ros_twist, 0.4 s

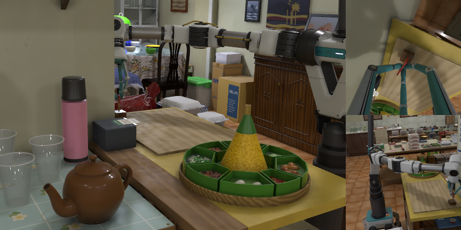R 589 -618 95, 12 33 -94, -98 19 -6, 1, tips 0 -10 199, 4 3 199, -5 3 199. Base. Camera 1340 880 463, -54 -80 -25, -83 56 3

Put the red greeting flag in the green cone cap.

twist: {linear: {x: -0.107, y: 0.036, z: 0.036}, angular: {x: 0.00, y: 0.00, z: -0.13}}
gripper: {position: 0.001}
thumb: {thumb_x: 0.000, thumb_y: 0.000, thumb_z: 0.000}
index: {index_x: 0.000, index_y: 0.000, index_z: 0.000}
middle: {middle_x: 0.000, middle_y: 0.000, middle_z: 0.000}
cmd_vel: {linear: {x: 0.000, y: 0.000}, angular: {z: 0.000}}
